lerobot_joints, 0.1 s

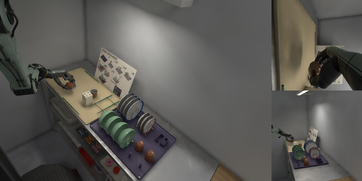R joints -71 17 58 -64 -78 41, 430 376 889, 43 -63 -64, 86 51 7, 47, tips 20 22 149, 31 88 150, 8 88 150, -13 51 68. Torso joints 832. Base. Camera 60 -622 1729, 59 51 -63, 74 -65 16
{"j1.pos": -71.3, "j2.pos": 16.7, "j3.pos": 58.2, "j4.pos": -63.6, "j5.pos": -78.1, "j6.pos": 40.8, "grip.pos": 41, "thumb_x.pos": 19.8, "thumb_y.pos": 22.1, "thumb_z.pos": 148.6, "index_x.pos": 31.2, "index_y.pos": 87.9, "index_z.pos": 149.9, "middle_x.pos": 8.1, "middle_y.pos": 88.2, "middle_z.pos": 150.2, "ring_x.pos": -13.5, "ring_y.pos": 50.8, "ring_z.pos": 68.1, "t1.pos": 832.1, "forward.pos": 0.0, "left.pos": 0.0, "turn_left.pos": 0.0}

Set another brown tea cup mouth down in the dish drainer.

{"j1.pos": -67.6, "j2.pos": 12.8, "j3.pos": 69.2, "j4.pos": -62.4, "j5.pos": -78.3, "j6.pos": 38.6, "grip.pos": 28, "thumb_x.pos": 20.5, "thumb_y.pos": 33.2, "thumb_z.pos": 146.8, "index_x.pos": 30.6, "index_y.pos": 83.1, "index_z.pos": 149.0, "middle_x.pos": 8.0, "middle_y.pos": 82.4, "middle_z.pos": 148.9, "ring_x.pos": -14.3, "ring_y.pos": 52.2, "ring_z.pos": 67.7, "t1.pos": 832.1, "forward.pos": 0.0, "left.pos": 0.0, "turn_left.pos": 0.0}
